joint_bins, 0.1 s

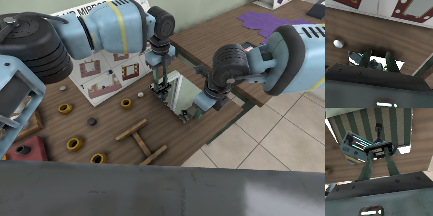R joints 133 36 -109 119 -88 74 39, 434 -136 835, 1 1 -100, 67 -74 0, 40. L joints 124 5 -101 59 99 -82 95, 613 24 839, -1 0 -100, 67 -74 -1, 40. Torso joints 342. Base. Camera 205 3 1228, 52 2 -85, 4 -100 0

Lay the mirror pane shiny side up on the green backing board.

135 124 128 133 134 128 142 93 132 130 128 132 131 125 125 93 128 128 128 128
